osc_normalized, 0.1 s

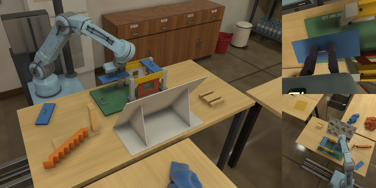R 442 318 175, -49 -3 -87, -4 100 -1, 27. Base. Camera 1395 -99 809, -68 41 -60, 50 86 2

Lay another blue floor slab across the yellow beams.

[-0.001, 0.041, 0.017, 0.000, 0.000, -0.113, 0.51, 0.000, 0.000, 0.000]
